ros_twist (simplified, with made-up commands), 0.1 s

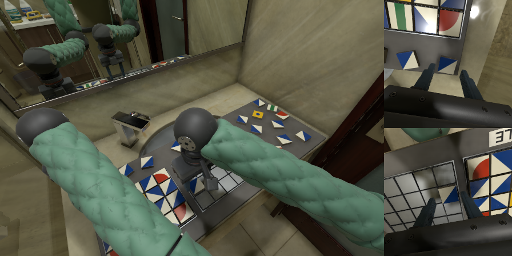R 524 101 54, 0 0 -100, -1 100 0, 54. L 696 357 57, 0 0 -100, 10 100 0, 54. Camera 316 236 510, 61 -37 -70, -54 -84 -3

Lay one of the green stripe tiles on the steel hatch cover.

right_twist: {linear: {x: 0.029, y: -0.178, z: 0.030}, angular: {x: 0.00, y: 0.00, z: -0.09}}
right_gripper: {position: 0.054}
left_twist: {linear: {x: 0.000, y: 0.000, z: 0.000}, angular: {x: 0.00, y: 0.00, z: 0.00}}
left_gripper: {position: 0.054}
